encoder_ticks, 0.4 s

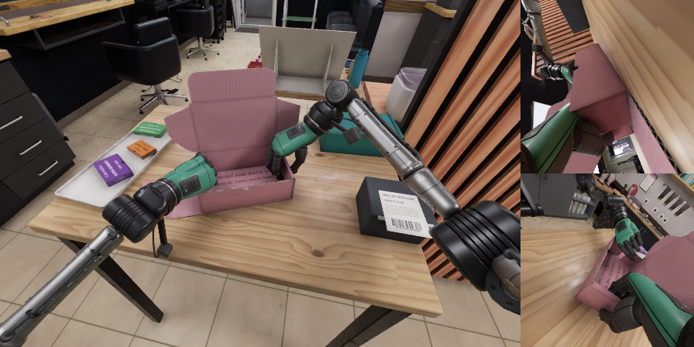R joints 63 27 -37 72 82 -92 -66, 567 -123 32, 0 2 -100, -8 100 2, 6, tips 15 37 123, 21 58 125, 4 59 125, -13 60 121, -28 60 110. L joints 26 36 -34 115 15 -29 -50, 591 87 51, 94 11 -33, -14 99 -8, 0, tips 14 -42 123, 16 -53 125, 6 -45 63, -10 -43 56, -22 -42 51. Torso joints 202. Base. Head -6 34. Camera 162 -10 434, 72 -9 -69, -10 -99 2
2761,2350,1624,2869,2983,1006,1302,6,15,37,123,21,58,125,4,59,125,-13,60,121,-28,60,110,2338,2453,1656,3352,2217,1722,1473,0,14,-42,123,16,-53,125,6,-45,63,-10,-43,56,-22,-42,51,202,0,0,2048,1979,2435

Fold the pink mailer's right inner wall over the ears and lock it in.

2721,2345,1705,2821,3085,1017,1234,12,15,36,123,21,61,125,4,62,125,-13,63,121,-28,65,110,2318,2440,1659,3326,2180,1761,1465,0,20,-72,107,24,-21,107,6,-45,63,-10,-44,56,-21,-41,52,202,0,0,2048,1979,2435
